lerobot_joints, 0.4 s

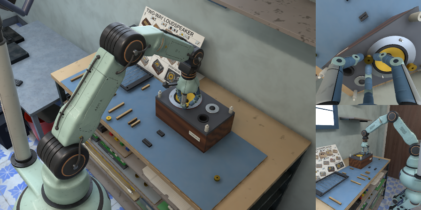R joints 0 30 90 0 53 -27, 535 2 161, 0 0 -100, 89 46 0, 27, tips 0 -22 146, 19 11 147, -19 11 146. Torso joints 288. Base. Camera -233 -644 1115, 49 52 -70, 73 -68 0
{"j1.pos": -0.1, "j2.pos": 30.2, "j3.pos": 89.6, "j4.pos": 0.3, "j5.pos": 53.1, "j6.pos": -27.5, "grip.pos": 19, "thumb_x.pos": 0.0, "thumb_y.pos": -21.6, "thumb_z.pos": 146.2, "index_x.pos": 18.6, "index_y.pos": 10.7, "index_z.pos": 146.5, "middle_x.pos": -18.6, "middle_y.pos": 11.0, "middle_z.pos": 146.4, "t1.pos": 287.8, "forward.pos": 0.0, "left.pos": 0.0, "turn_left.pos": 0.0}

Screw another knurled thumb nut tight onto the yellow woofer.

{"j1.pos": 0.0, "j2.pos": 30.1, "j3.pos": 89.7, "j4.pos": 0.3, "j5.pos": 52.9, "j6.pos": -83.1, "grip.pos": 19, "thumb_x.pos": 0.0, "thumb_y.pos": -21.3, "thumb_z.pos": 146.3, "index_x.pos": 18.3, "index_y.pos": 10.7, "index_z.pos": 146.5, "middle_x.pos": -18.7, "middle_y.pos": 10.9, "middle_z.pos": 146.4, "t1.pos": 287.8, "forward.pos": 0.0, "left.pos": 0.0, "turn_left.pos": 0.0}
